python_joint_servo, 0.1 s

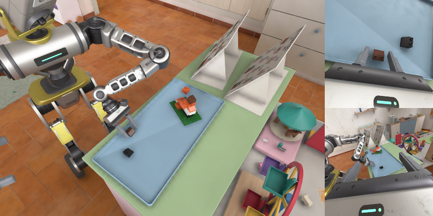R joints 44 48 -5 89 -53 89 -51, 456 -239 343, 11 98 -17, 99 -10 3, 110. L joints 78 31 -113 131 -152 97 123, 380 121 28, 62 16 -76, 26 -97 1, 52. Torso joints 318. Base. Camera 856 -93 774, -49 42 -76, 65 76 0
right.servo_j([0.775, 0.839, -0.093, 1.556, -0.925, 1.546, -0.887])
right.gripper.move(0.110)
left.servo_j([1.355, 0.539, -1.972, 2.279, -2.655, 1.696, 2.143])
left.gripper.move(0.052)
torso.move(0.318)
base.move(0.000, 0.000, 0.000)

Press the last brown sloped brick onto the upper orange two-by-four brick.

left.gripper.move(0.012)
